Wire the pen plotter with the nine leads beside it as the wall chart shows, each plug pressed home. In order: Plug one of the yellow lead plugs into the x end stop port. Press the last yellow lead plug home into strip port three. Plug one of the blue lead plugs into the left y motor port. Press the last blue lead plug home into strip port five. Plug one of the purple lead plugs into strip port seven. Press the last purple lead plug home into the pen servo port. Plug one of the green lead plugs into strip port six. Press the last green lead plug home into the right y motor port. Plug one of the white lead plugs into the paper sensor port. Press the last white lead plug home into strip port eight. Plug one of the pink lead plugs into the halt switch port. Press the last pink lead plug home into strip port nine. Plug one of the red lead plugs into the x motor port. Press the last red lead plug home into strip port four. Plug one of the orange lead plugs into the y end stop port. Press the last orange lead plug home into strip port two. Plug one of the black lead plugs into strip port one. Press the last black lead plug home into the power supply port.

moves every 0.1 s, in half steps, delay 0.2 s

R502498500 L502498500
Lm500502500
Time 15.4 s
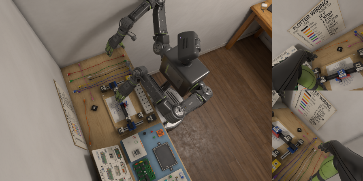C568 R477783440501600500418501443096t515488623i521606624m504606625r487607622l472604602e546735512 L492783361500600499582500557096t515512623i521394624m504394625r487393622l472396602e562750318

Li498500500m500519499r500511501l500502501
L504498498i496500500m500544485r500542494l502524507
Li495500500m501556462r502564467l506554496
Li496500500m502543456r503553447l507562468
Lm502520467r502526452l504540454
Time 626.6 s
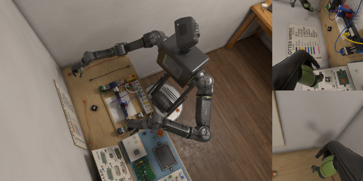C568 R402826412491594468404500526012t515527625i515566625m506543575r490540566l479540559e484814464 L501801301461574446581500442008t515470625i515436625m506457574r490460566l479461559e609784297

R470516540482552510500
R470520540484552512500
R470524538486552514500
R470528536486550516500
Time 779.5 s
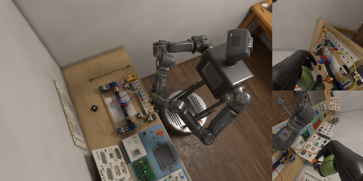C568 R532752346442580486541514410000t514537623i516559624m507545563r490542556l478542551e550757429 L538808347444579475541501409018t517477606i517430608m506456574r490460566l478461559e624806297

hold
Lt500502505i499495506
Lt501512514i498484515
Lt501525517i498472516
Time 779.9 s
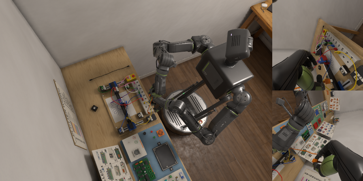C568 R532752346442580486541514410000t514537623i516559624m507545563r490542556l478542551e550757429 L538808347444579475541500409018t517477606i517430608m506456574r490460566l478461559e624806297

Lt501531512i500473510
Lt498524504i501484502
Lt497512500i501492499
Lt497505499
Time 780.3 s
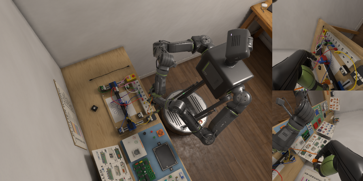C568 R532752346442580486541514410000t514537623i516559624m507545563r490542556l478542551e550757429 L538808347444579475541500409061t518504624i515399625m506456574r490460566l478461559e624806297

hold
hold
hold
hold
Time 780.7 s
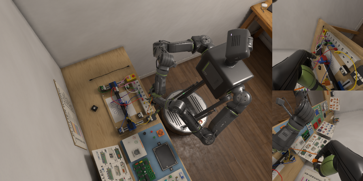C568 R532752346442580486541514410000t514537623i516559624m507545563r490542556l478542551e550757429 L538808347444579475541500409072t515512623i515395624m506456574r490460566l478461559e624806297

hold
hold
L500498500t500493502i500506502
L496498499t500488501i500511501
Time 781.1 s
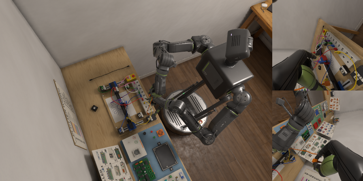C568 R532752346442580486541514410000t514537623i516559624m507545563r490542556l478542551e550757429 L538808347444579475541500409072t515512623i515395624m506456574r490460566l478461559e624806297

L493498498t500489501i500512501
L493498498t500489500i500511500
L493498496t500489500i500511500
L493496496t500488500i500512500
